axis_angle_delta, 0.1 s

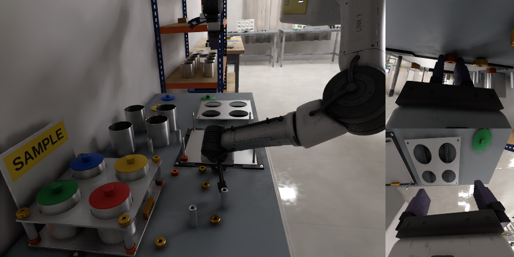R 331 -338 325, 0 0 -100, 0 -100 0, 94. L 362 229 23, -9 -61 -79, 99 -15 0, 23. Base. Camera 421 908 471, 3 -91 -42, -100 0 -5

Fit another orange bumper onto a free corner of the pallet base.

left position: 0.0 0.0 0.4; rotation: 0.76 -0.35 -0.55 0.2; gripper: 1.5
base: 0.0 0.0 0.0
